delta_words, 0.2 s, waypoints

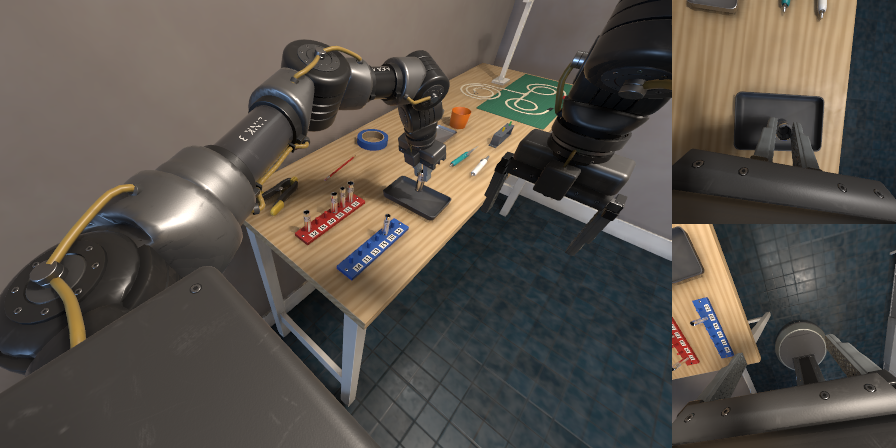R 279 305 304, 0 100 0, 72 0 -70, 110. L 233 476 661, 27 94 21, 62 0 -78, 20. Camera 572, 0 71 70, 100 0 0

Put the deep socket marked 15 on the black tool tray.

R near 1 L down 5 near 2 tipaway 0 close 20
